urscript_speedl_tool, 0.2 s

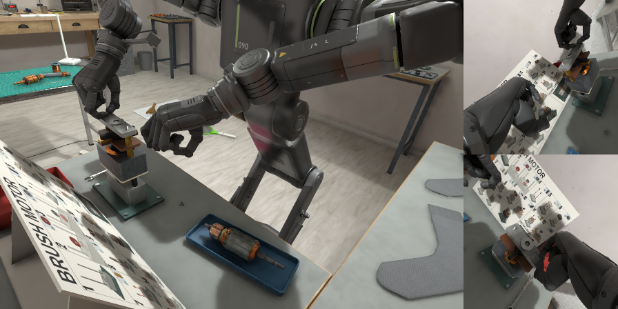R -274 282 599, -1 100 0, -39 0 -92, 0, tips 18 36 105, 19 56 107, 7 45 63, -10 43 56, -22 42 51. L -106 284 454, -30 95 -6, 93 31 18, 10, tips 17 -29 106, 18 -65 108, 6 -43 74, -10 -40 66, -21 -39 59. Base. Camera 1303, 3 52 85, 100 -6 0

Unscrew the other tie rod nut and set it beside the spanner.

speedl(in_tool([0.003, 0.002, 0.001, 0.01, 0.01, -1.27]), a=5) # right
rq_move(255) # right
set_thumb([0.000, 0.000, 0.000]) # right
set_index([0.000, 0.000, 0.000]) # right
set_middle([0.000, 0.000, 0.000]) # right
set_ring([0.000, 0.000, 0.000]) # right
set_little([0.000, 0.000, 0.000]) # right
speedl(in_tool([0.001, -0.002, 0.001, 0.00, 0.00, 0.00]), a=5) # left
rq_move(228) # left
set_thumb([0.000, 0.000, 0.000]) # left
set_index([0.000, 0.000, 0.000]) # left
set_middle([0.000, 0.000, 0.000]) # left
set_ring([0.000, 0.000, 0.000]) # left
set_little([0.000, 0.000, 0.000]) # left
set_base([0.000, 0.000, 0.00])
